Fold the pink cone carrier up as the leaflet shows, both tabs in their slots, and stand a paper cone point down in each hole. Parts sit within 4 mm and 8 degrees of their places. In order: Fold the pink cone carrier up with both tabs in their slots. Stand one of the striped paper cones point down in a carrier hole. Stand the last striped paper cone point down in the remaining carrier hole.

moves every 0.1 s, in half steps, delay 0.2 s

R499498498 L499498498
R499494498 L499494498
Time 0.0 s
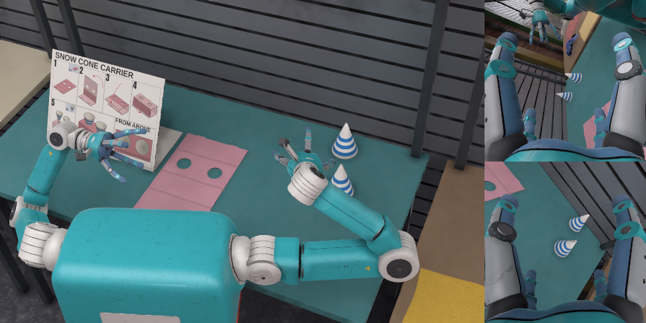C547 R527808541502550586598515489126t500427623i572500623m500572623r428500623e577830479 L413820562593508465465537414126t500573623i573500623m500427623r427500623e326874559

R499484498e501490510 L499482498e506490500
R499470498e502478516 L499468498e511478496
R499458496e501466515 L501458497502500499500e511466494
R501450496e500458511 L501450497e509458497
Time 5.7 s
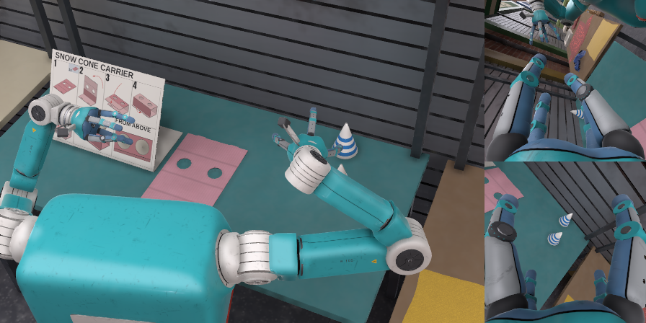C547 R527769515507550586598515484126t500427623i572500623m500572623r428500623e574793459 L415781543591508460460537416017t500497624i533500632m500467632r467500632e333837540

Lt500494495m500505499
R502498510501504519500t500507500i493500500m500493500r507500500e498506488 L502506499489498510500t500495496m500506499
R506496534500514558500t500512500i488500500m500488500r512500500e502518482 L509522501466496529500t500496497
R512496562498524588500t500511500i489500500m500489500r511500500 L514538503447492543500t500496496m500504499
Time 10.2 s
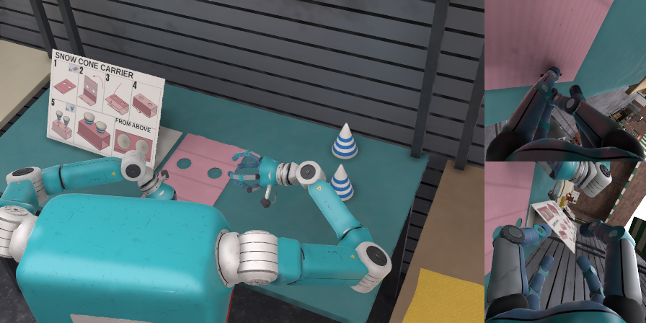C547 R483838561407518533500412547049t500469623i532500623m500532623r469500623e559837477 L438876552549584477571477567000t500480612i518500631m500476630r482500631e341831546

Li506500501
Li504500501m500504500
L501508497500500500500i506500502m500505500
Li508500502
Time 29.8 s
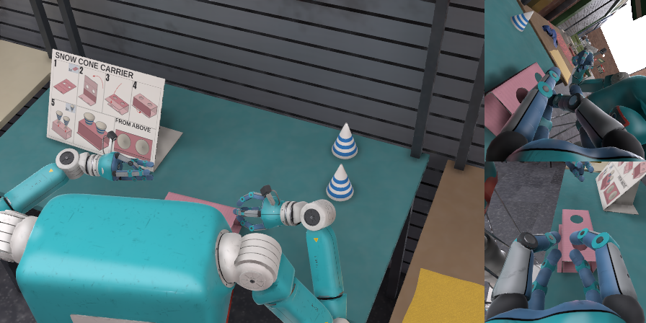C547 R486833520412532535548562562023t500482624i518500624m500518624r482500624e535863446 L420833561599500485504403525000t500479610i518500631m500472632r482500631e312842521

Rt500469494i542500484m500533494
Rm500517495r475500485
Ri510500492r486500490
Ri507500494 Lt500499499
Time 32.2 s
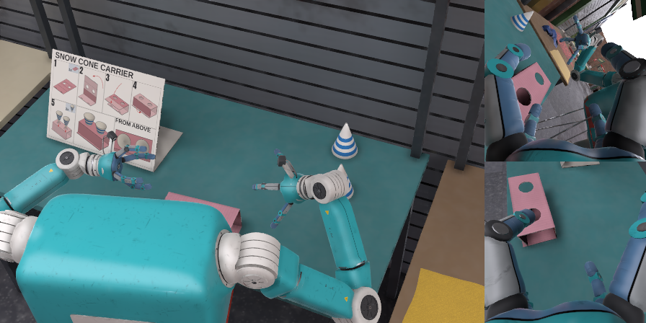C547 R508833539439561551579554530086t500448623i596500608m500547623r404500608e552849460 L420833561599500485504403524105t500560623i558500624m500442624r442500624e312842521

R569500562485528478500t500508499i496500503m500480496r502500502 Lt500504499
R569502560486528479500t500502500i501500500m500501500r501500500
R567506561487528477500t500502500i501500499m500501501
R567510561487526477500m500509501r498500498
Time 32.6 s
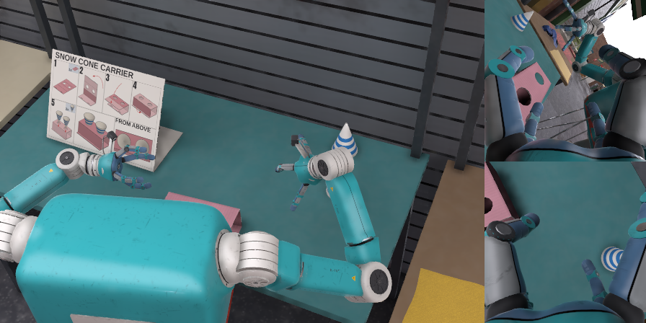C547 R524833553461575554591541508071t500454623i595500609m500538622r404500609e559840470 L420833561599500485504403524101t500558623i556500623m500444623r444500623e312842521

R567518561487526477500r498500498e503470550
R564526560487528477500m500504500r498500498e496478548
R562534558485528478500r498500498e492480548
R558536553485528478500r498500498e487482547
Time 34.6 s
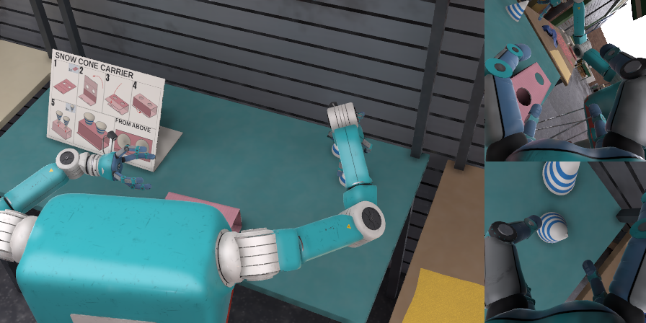C547 R565846587520590539589500454075t500456623i596500609m500544623r408500612e557822498 L420833561599500485504403525104t500559623i558500623m500442623r442500623e312842521

hold
hold
R500524500t500504500m500496500
R500554500t500505500m500495500e490532491
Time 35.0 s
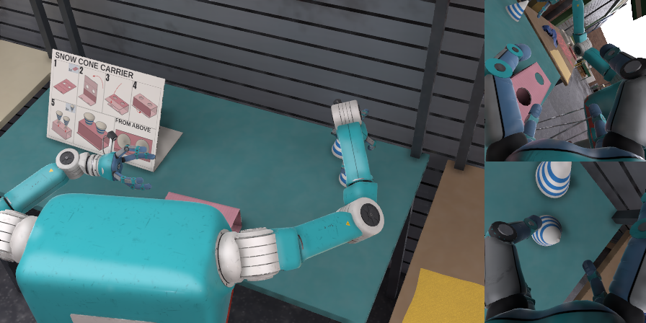C547 R567846589520590539588500453075t500456623i596500609m500544623r408500612e556821499 L420833561599500485504403525104t500559623i558500623m500442623r442500623e312842521

R499580498t500505500m500495500
R499590498t500505500m500495500
R497580499t500505500m500495500
R499558498t500505500m500495500
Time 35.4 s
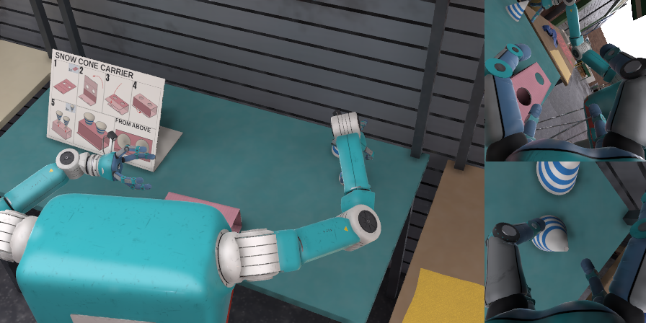C547 R568859589520590539588500453065t500461623i596500609m500540623r408500612e555827498 L420833561599500485504403525104t500559623i558500623m500442623r442500623e312842521

R499528498502500499500t500506500m500495500
Rt500506500m500495500
R499498498t500506500m500495500
Rt500506500m500495500
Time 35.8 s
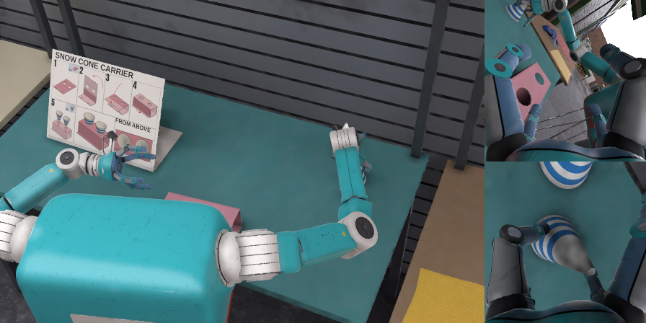C547 R567870589521589540588500453053t500468623i596500609m500534623r408500612e553832496 L420833561599500485504403525104t500559623i558500623m500442623r442500623e312842521

Rt500506500m500495500
Rt500506500m500495500
Rt500503499m500496499
Rt500506497i497500503m500491497r498500499
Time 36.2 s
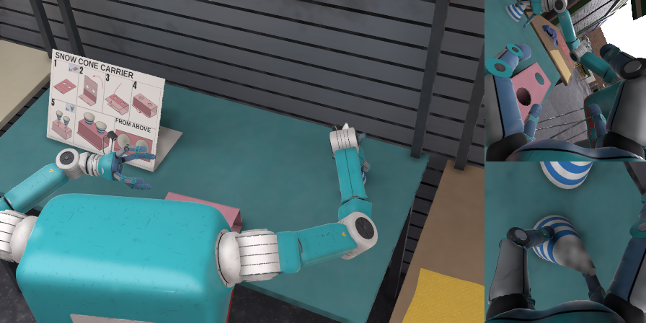C547 R567870589521589540588500453042t500474624i596500609m500530624r408500612e553832496 L420833561599500485504403525104t500559623i558500623m500442623r442500623e312842521

R501494497i495500504m500490496r501500501 L500496500
R499470498t500507498i495500504m500489497r503500502 L503488503
R499442498501500502500t500507498i495500504m500490497r504500503 L508478505
R500414500503500514500i495500504r504500503e510472509 L512470510502500499500
R497398497504500528500i494500504r505500504e511468513 L515464512
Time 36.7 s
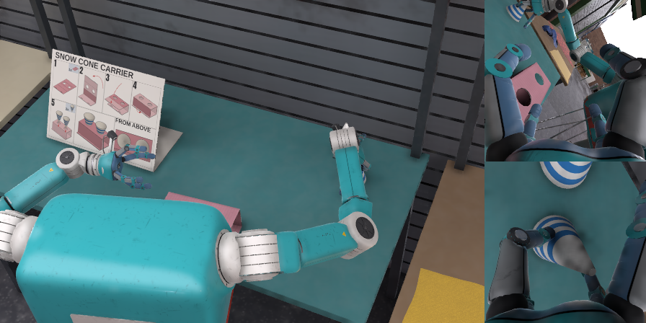C547 R567868589521589540588500453040t500474623i592500612m500528623r409500613e553831496 L420832562599500485504403525104t500559623i558500623m500442623r442500623e312842522

R486394492504500535500e512466510 L516462513
R472398487504500535500i495500503r502500501e510470509 L516460513
R451410482504500535500i494500503e504482505 L516460515
R434424477504500535500e501496502 L517462513
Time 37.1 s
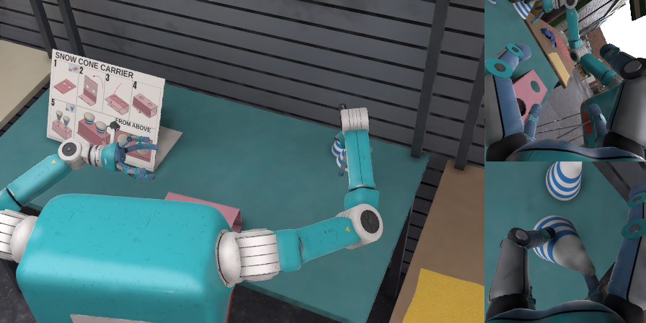C547 R566849589505591542587516453040t500475623i586500617m500528623r414500617e556824498 L423825564599500485504403524104t500559623i558500623m500442623r442500623e314839527

R422438473504500535500e496512499 L519462512
R413446470504500535500 L519462512
R408456470504500535500 L521464511
R405462468507498536500e492526490 L527466509
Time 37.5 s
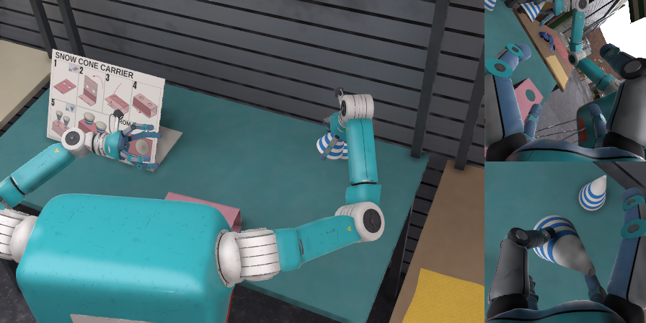C547 R552832584483587545580540454040t500475623i580500619m500528623r418500619e556823499 L427817568599500485504403524104t500559623i558500623m500442623r442500623e317834533

R405466467505498537500e496524484 L534474505
R405468467505500537500 L538484499
R403472467504500535500 L531492497
R401472468505498537500 L522496496502500499500
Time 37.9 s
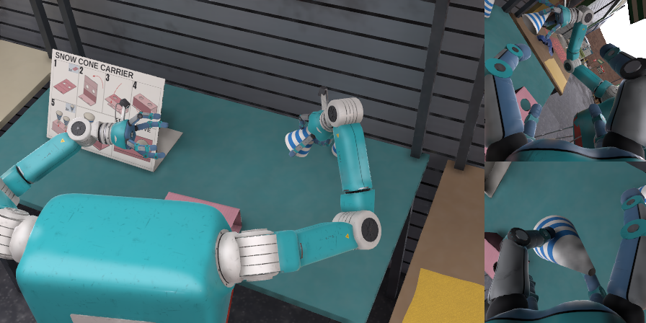C547 R531824578461578549567560457040t500475623i580500619m500528623r418500619e555828497 L433811570599500485504403524104t500559623i558500623m500442623r442500623e322831539

R403472467505498537500 L511496496
R403472467504500535500e458548502
R402474470504500535500e451550505
R401476472507500536500e448550502
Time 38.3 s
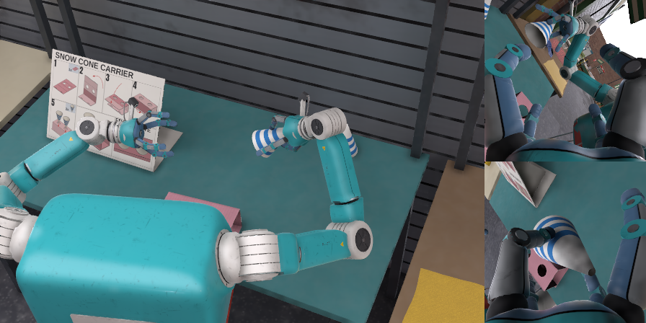C547 R510818572442564551549577459040t500475623i580500619m500528623r418500619e550837496 L438810570599500485503403523104t500559623i558500623m500442623r442500623e325830541

R401478474507500536500e445548501
R400478477506498534500e437546504
R396482484504498535500
R399486492505500537500
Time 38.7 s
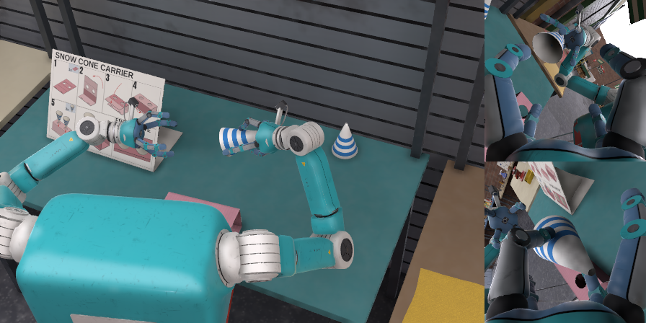C547 R488813566429545554527589462040t500475623i580500619m500528623r418500619e539847497 L438810570599500485503403523104t500559623i558500623m500442623r442500623e325830541

R418492498507500536500
R441496502505500532500
R469498503503500520500
hold
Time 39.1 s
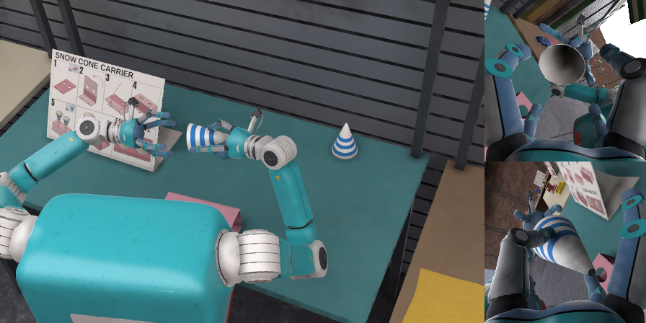C547 R467810565419523555503594466040t500475623i580500619m500528623r418500619e523857496 L438810570599500485503403523104t500559623i558500623m500442623r442500623e325830541

hold
hold
hold
L527498492499498498500t500494500i495500500m500505500r505500500
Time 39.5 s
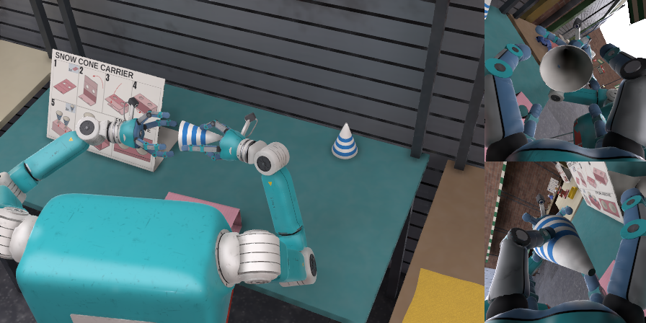C547 R463810566418515555495594467040t500475623i580500619m500528623r418500619e518860494 L438810570599500485503403523104t500559623i558500623m500442623r442500623e325830541

L553498489t500493500m500506500r506500500
L565496487499498498500t500495500i494500500m500506500r506500500
L560496489499498498500i494500500m500506500r506500500
L536496493i494500500m500506500r506500500
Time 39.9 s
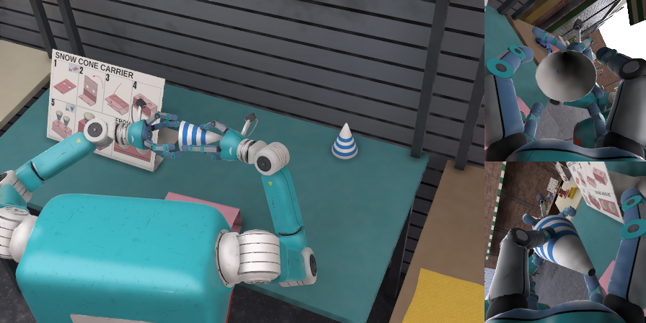C547 R463810566418515555495594467040t500475623i580500619m500528623r418500619e518860494 L445810568599499486502403523094t500553623i554500623m500446623r446500623e329830542

L512496498t500499500i494500500m500506500r506500500
Lt500497500i495500500m500506500r506500500
Lt500496500i495500500m500505500r505500500
Lt500496500i495500500m500505500r505500500
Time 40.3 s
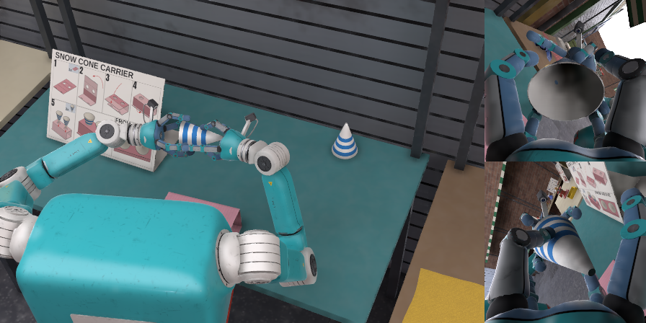C547 R463810566418515555495594467040t500475623i580500619m500528623r418500619e518860494 L452810567599498487501403524086t500552623i548500623m500453623r453500623e335830545

Lt500496500i495500500m500505500r505500500
Lt500496500i495500500m500505500r505500500
Lt500495500i495500500m500505500r505500500
Lt500495500i495500500m500505500r505500500
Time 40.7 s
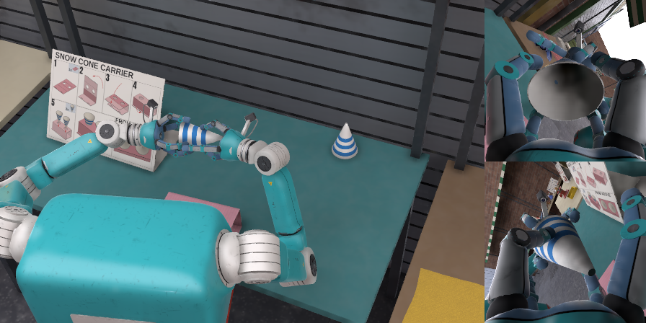C547 R463810566418515555495594467040t500475623i580500619m500528623r418500619e518860494 L452810567599498487502403524077t500547623i543500623m500458623r458500623e335830545

Lt500495500i500500501m500501500r500500501
Lt500495500i501500500m500499500r499500500
Lt500499500i498500500m500502500r502500500
Lt500497500i492500499m500509499r508500499
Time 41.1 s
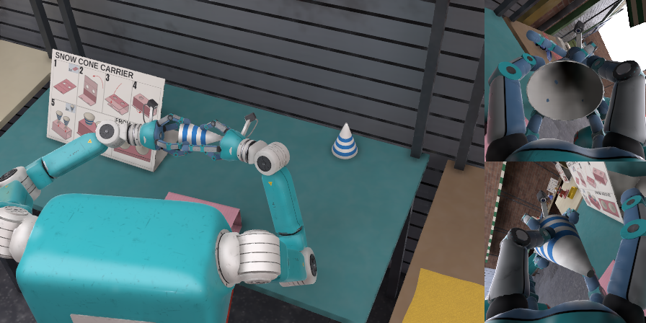C547 R463810566418515555495594467040t500475623i580500619m500528623r418500619e518860494 L452810567599498487502403524068t500541623i540500624m500461623r460500623e335830545

Lt500496499i490500498m500512498r511500498
Rt500506498m500493498 Lt500495499
Rt500502499m500498499r499500499 Lm500510498r509500498
R503498497t500499500m500501500r499500500
Rt500498500m500502500r499500500 Lm500509498
R503498497t500497500m500503500
R504496499t500496500m500505500
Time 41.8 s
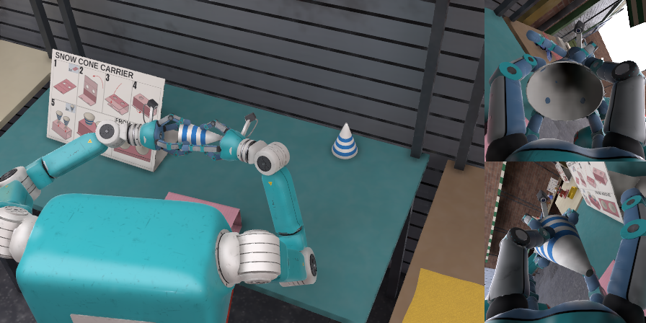C547 R463810566418515555495594467042t500474624i580500619m500529623r419500620e519860494 L452810567599498487502403524064t500539623i539500623m500462623r462500623e335829545

R508496497t500487500i508500496m500512500r494500496 L497498499
R519496495t500485500i510500494m500513500r492500495 L489498500
R536498493i511500493m500509500r489500492 L480498499501500502500
R560500491i509500493m500505500r493500494e525500480 L473500495503500514500
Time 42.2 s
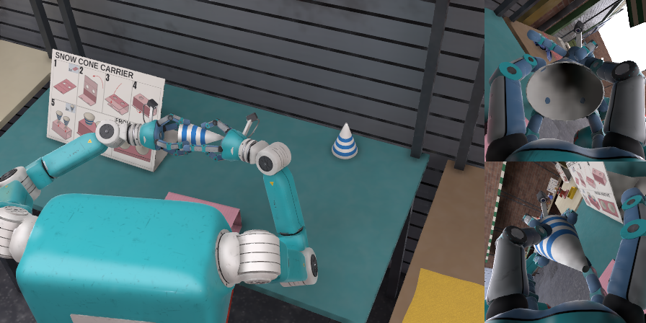C547 R464810565418515555495594467054t500467624i582500618m500535623r419500620e519860494 L452810567599498487502403524064t500539623i538500623m500462623r462500623e334830545

R578500493501500497500r495500496e535496479 L472502487505500530500i492499499r508499499
R585504499501500485500i504500497r494500495e553480489 L491504476505502538500i492499499r508499499
R586506509500502470500e567464503 L509510467505502538500i492498499r508498499
R582510521500502464500r496500497 L520512463505502538500i492498499r508498499
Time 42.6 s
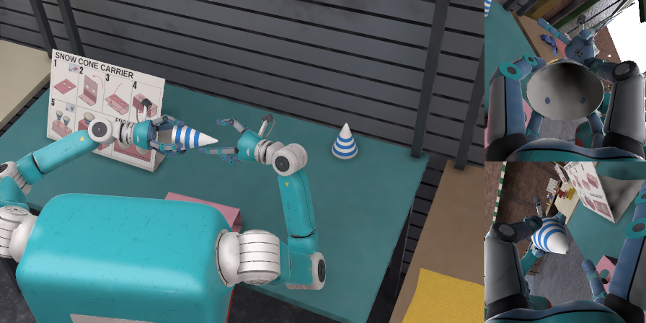C547 R476810564418515555495594467074t500456624i594500611m500544623r409500613e525859490 L446811567599509487512403522064t500539623i538500623m500462623r462500623e328822546

R577514531502502463500 L523510464505500538500i492498499r509498499
R574516539502502463500 L524510466505500538500i492498499r509498499
R571518544501504461500 L526510465505502538500i492498498r509498498
R568522546501504461500 L526510467505502538500t500497500i492498499r509498498
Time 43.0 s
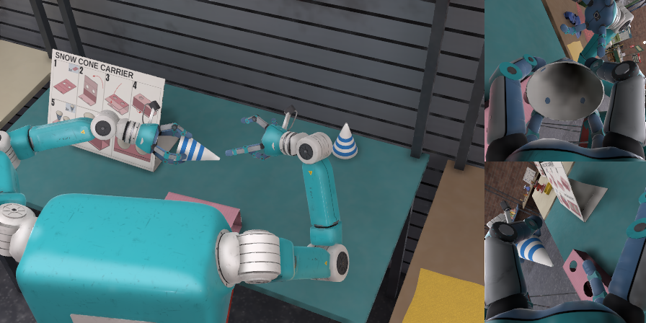C547 R494813568424534556518593467074t500456624i596500609m500544623r404500608e539850492 L450814560592537488539410518064t500539623i538500623m500462623r462500623e329800553

R566522548502502463500 L526510467505500538500i492498499r508498498
R565522551502502463500e521458522 L526512467505500538500i492498499r508498499
R563522551502504463500e515460524 L526512467505500538500i492498499r508498499
R560524553499504462500e513460523 L526514467506500540500i492498499r508498499
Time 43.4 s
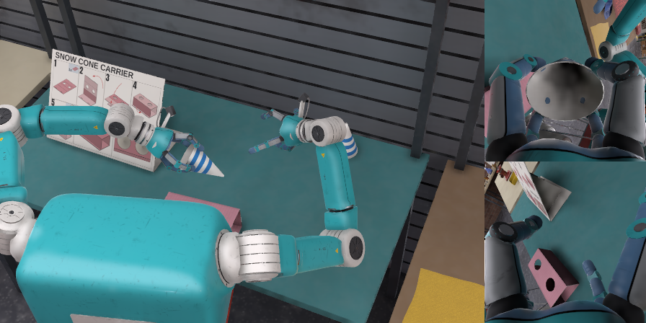C547 R510819578437553557542585467074t500456624i596500609m500544623r404500609e547840495 L455817553578562489563424514064t500539623i538500623m500462623r462500623e340782556

R562524552501504461500e511460524 L526516467506502540500i492498498r508498498
R562524552502502463500 L525518470505502538500i492498498r508498498
R562524552502502463500 L524522472503500537500i492498498r508498498
R560524553502504463500 L519526476505500538500i492498499r508498499
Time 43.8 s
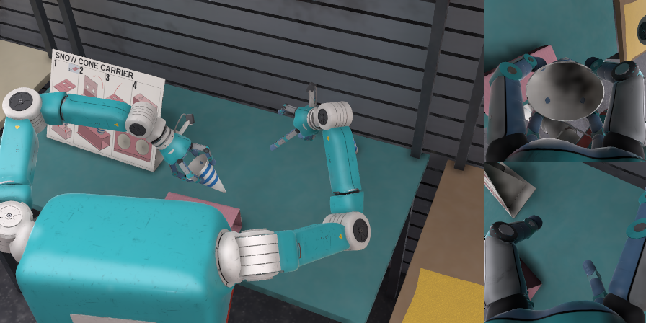C547 R522824588453566558560572467074t500456624i596500609m500544623r404500609e550831501 L459821548559580492580442512064t500539623i538500623m500462623r462500623e357771556

R560526553502504463500 L516530479505502538500i492497499r508497498
R559528551502502463500 L512534485505502538500i492497499r508497498
R559528551501502461500 L508536493505500538500i492497499r508497499
R559532551501504461500 L503532497505500538500i492497499r508497499
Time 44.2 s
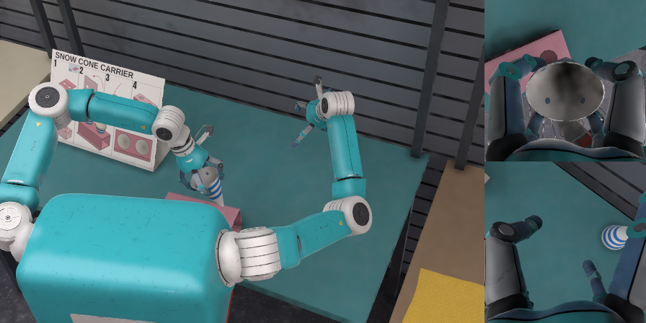C547 R538831601476577559579551466074t500456624i596500609m500544623r404500609e550824506 L464828542531595495595470510064t500539623i538500623m500462623r462500623e376766553

R556534550502504463500 L503522497506502534500i492497499r508497499
R554536549502502463500 L501510497504502522500i492497499r508497499
R551536547503502463500 Li492497499r508497499
R542532540503502463500 Li492497499r508497499
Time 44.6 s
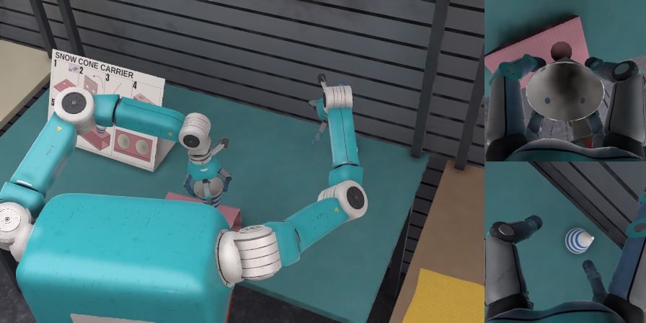C547 R552839613499581559589528464074t500456624i596500609m500544623r404500609e547818512 L464835541503600499600497509064t500539623i538500623m500462623r462500623e391767548

R527522528502502465500 Lt500498500i492497499r508497499
R515510512501502478500 Li492497499r508497499
Li492497499m500510498r508497499
Li493497499r508497499
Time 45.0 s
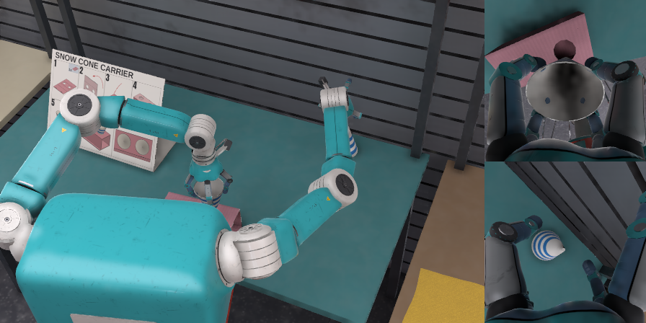C547 R562846621521577560593503464074t500456624i596500609m500544623r404500609e542815518 L464836542500600500600500509064t500539623i538500623m500462623r462500623e393767547

Li493497499r508497499
Li493497499m500509498r508497498
R500496500 Li493497499r508497498
R505508496t500505500m500495500 L502504499502500499500i493497499r508497499
R514528491e499522492 L502514499i493497499r508497499
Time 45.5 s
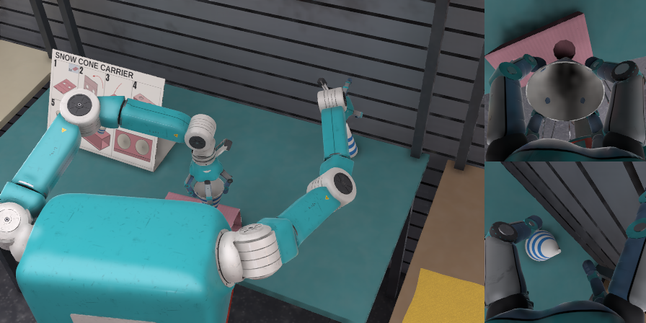C547 R562846622524577560593500463074t500456624i596500609m500544623r404500609e542815518 L464836541500600500600500509064t500540623i538500623m500462623r462500623e393767547

R517554488t500505500m500495500 L503526501503500501500i493497499r508497499
R510578492t500506500m500495500 L505534502504500501500i493497499r508497499
R503580497t500506500m500495500 L505540502i493497499r508497499
R499564498t500506500m500495500 L502542499504500499500i493497499r508497499
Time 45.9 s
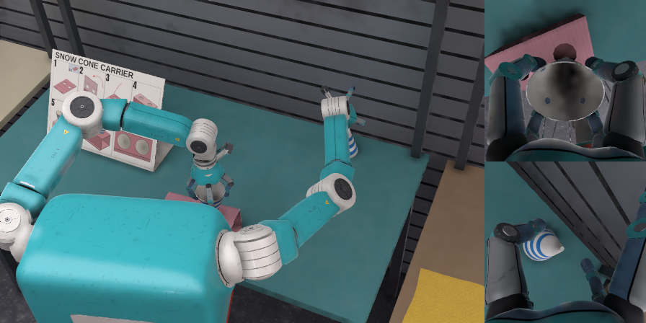C547 R565855620523577560593500463065t500461624i596500609m500539623r404500609e541819517 L465840542500600501600500509064t500540623i538500623m500462623r462500623e394768547

R499538498t500506500m500495500 L499542498i493497499r508497498
R499514496t500506500m500495500 L499542498504500501500i493497499r508497498
Rt500506500m500495500 L501536497i493497499r508497499
Rt500506500m500495500 L501528497i493497499r508497499
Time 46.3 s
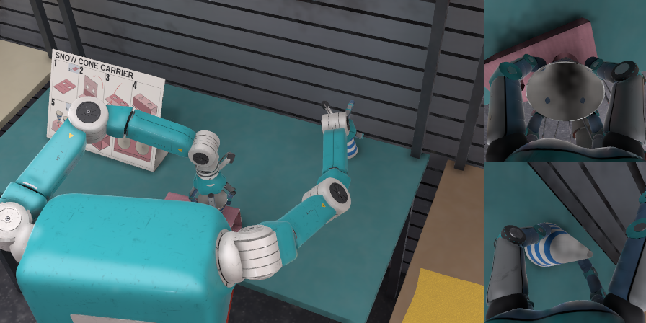C547 R565868620523577559593500463051t500469624i596500609m500534623r404500609e539823517 L465850543500600504600500509064t500540623i538500623m500462623r462500623e396773547

Rt500506500m500495500 L499516498i493497499r508497499
Rt500506500m500495500 Li493497499r508497499
Rt500506500m500495500 Li493497499r508497499
Rm500495500 Li493497499r508497499
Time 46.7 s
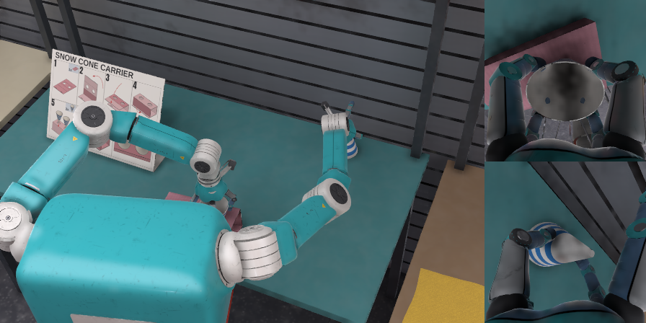C547 R565868620524577559593500463038t500477624i596500609m500528623r404500609e539823517 L465855543500600505600500508064t500540623i538500623m500462623r462500623e397777547

Rt500504498m500494498 Li493497499r508497499
Rt500506496i497500503m500491496r502500502 Li493497499r508497499
Rt500506497i495500504r505500504 Li493497499r508497499
R499484498t500508498i495500504m500490497r506500505 Lt500499500i496498500m500505500r504498500
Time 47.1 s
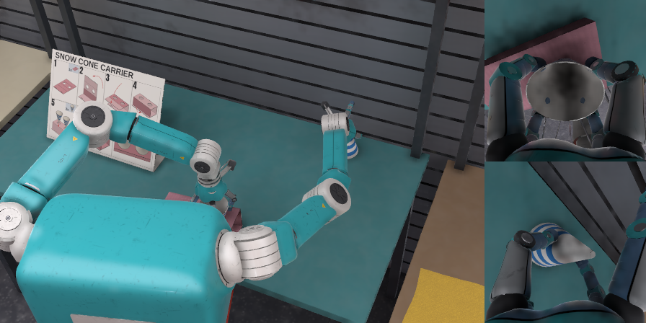C547 R565868620524577560593500463033t500479624i596500609m500526624r404500609e539823517 L465855543500600505600500508064t500540623i538500623m500462623r462500623e397777547

R499464498t500507498i495500504r505500504 Lt500501500i499500500m500501500r501500500
R500438500502500506500i495500504r505500503 Lt500502500i501500500m500499500r499500500
R499420498504500516500t500507497i494500504m500489496r503500502 Lt500503500i503500500m500497500r497500500
R498410494503500525500i496500503r504500502 Lt500504500i504500500m500496500r496500500
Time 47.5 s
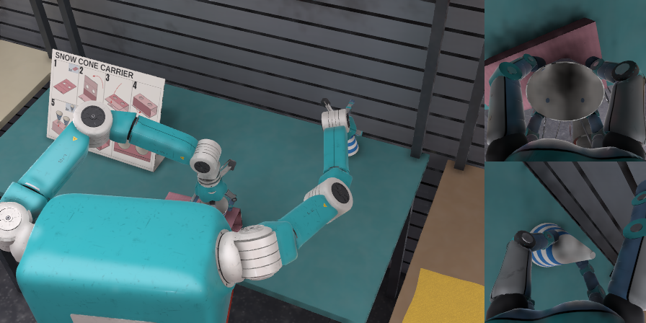C547 R565863620523577560593501463032t500480624i590500614m500526623r410500614e540822517 L465855543500600505600500508066t500541623i539500623m500461623r461500623e397777547

R494408489504500528500r505500503e516474498 Lt500507500i508500500m500492500r492500500
R481410483504500528500i498500501r505500503 Lt500515500i516500500m500484500r484500500
R468422471504500528500i501500500r505500503 Lt500514500i515500500m500484500r484500500
R455432463504500528500 L499490498t500509500
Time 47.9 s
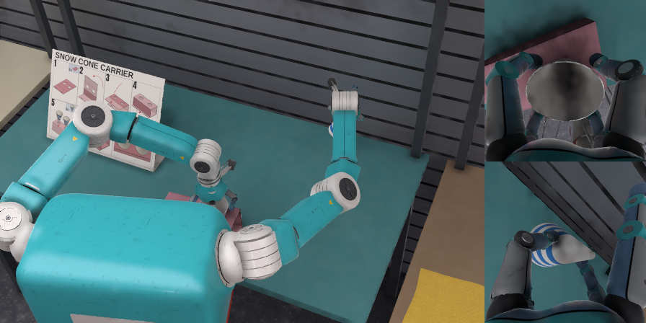C547 R563844619509578562591519463032t500480624i586500617m500526623r416500618e544816516 L465855543500600505600500508079t500547623i545500623m500455623r455500623e397777547

R446444456504500528500i499500501r503500501 L499472498
R438454452504500528500 L498452501499500492500
R435460451504498528500i499500501 L496438501496500476500i501500500
R433464450504498528500i502500499 L487434505494500466500
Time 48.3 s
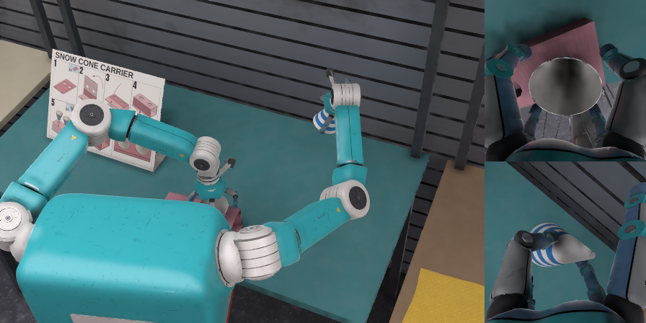C547 R553831611493576565585538464032t500480624i586500617m500526623r421500620e549817511 L465852543500600505600499508104t500559623i558500623m500442623r442500623e397775547

R432468448504500528500e504534475 L476436511493500462500
R432472448504500528500e500538477 L468442518493500462500
R430474449504498528500e496538478 L460448523495500462500
R430476447504498528500 L455456527495500462500
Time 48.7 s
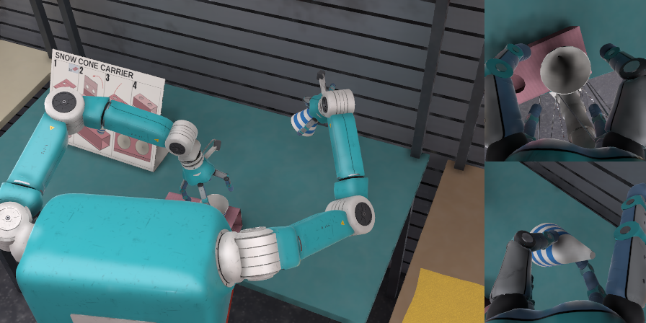C547 R538824601478571567575556466032t500480624i585500617m500526623r421500620e552823504 L462838544525597500596475509104t500559623i558500623m500441623r441500623e382769553

R430478447504500528500 L451460530493500462500
R430482447502500529500 L450464531493500462500e388526502
R430480447504498528500 L448464532493500462500e389528494
R430480447504498528500 L448466532493502462500
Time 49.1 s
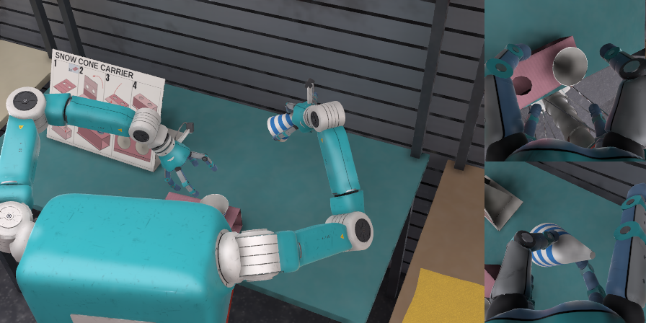C547 R522820590464563569562571468032t500480624i585500617m500526623r421500620e551832499 L453829551551586496586449510104t500559623i558500623m500441623r441500623e357771557

R428480448504500528500 L448470532495502462500
R427480450504500528500 L448470532495500462500
R429482451504498528500 L448470534493500462500
R429482451504498528500e462542490 L448470534493500462500
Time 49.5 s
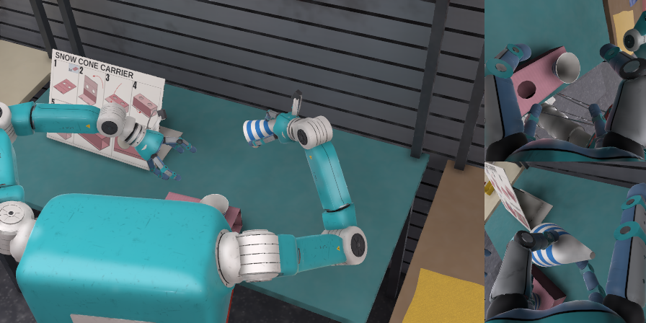C547 R507816579452552571546583470032t500480624i585500617m500526623r421500620e547840495 L442822558573568491568428512104t500559623i558500623m500441623r441500623e334779554

R425482453503500526500e457544492 L451470535495500463500
R422482456503500526500 L454468538495500463500
R421484459504498528500 L461466540495502462500
R420486467504498528500 L486470531495502462500
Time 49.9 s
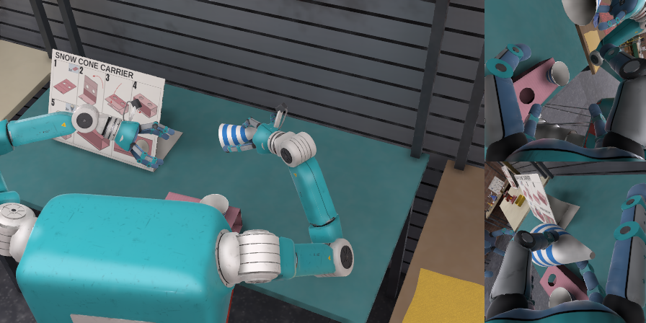C547 R490812570443539572528592472032t500480624i585500617m500526623r421500620e540849493 L432816565589545488546413516104t500559623i558500623m500441623r441500623e317793547

R417490481506500528500 L526480514495500462500
R425494493506500528500 L549492499493500462500
R441496500504500528500 L547498494493500462500
R462496501504500522500 L528498496495500470500
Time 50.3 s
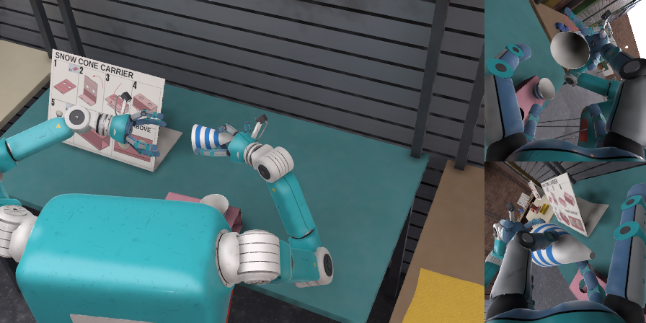C547 R472810564436524573509597476032t500480624i585500617m500526623r421500620e528857492 L433810570597517486520404520104t500559623i558500623m500441623r441500623e316810544

hold
hold
L501498497500500500500
R499498498
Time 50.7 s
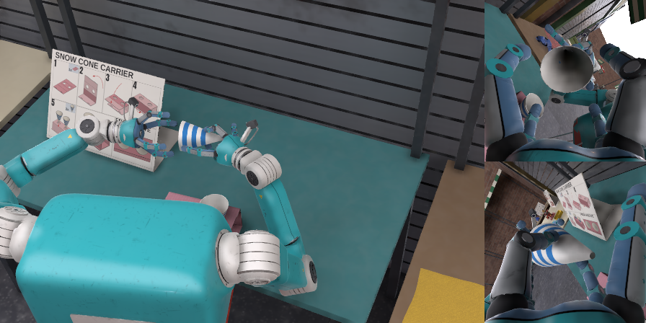C547 R466810565434514574497597478032t500480624i585500617m500526623r421500620e518862490 L438810570599500485504403523104t500559623i558500623m500441623r441500623e323824543

L513498495t500495500i496500500m500504500r505500500
L539496490499500498500
L559494487i495500500m500505500
L565494487499500498500t500498500i495500500m500505500r505500500
